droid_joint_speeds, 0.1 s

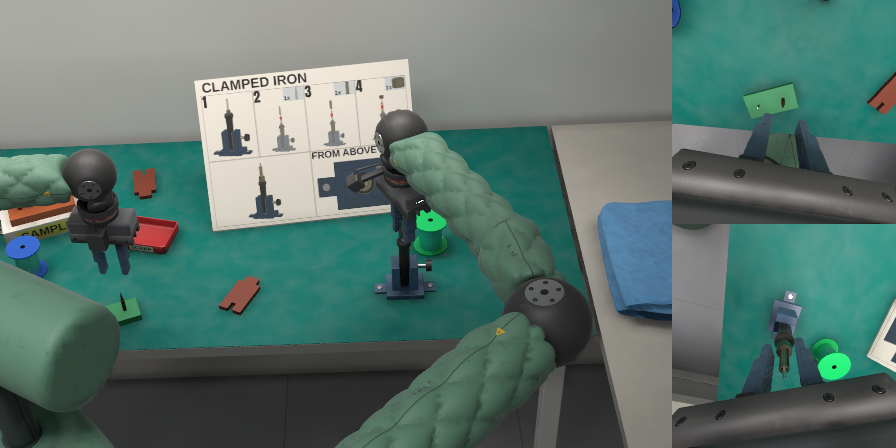R joints 94 16 -97 77 -85 85 86, 889 62 947, 0 0 -100, 44 90 0, 27. L joints 93 84 -96 129 -92 87 -106, 551 456 925, 0 0 -100, 49 -87 0, 30. Torso joints 614. Base. Camera -296 -757 2228, 58 48 -66, 59 -80 -6

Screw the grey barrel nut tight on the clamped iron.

[-0.04, 0.00, 0.06, -0.01, -0.04, 0.04, -1.97, 0.76, 0.00, 0.00, 0.00, 0.00, 0.00, 0.00, 0.00, 0.72, 0.000, 0.000, 0.000, 0.00]
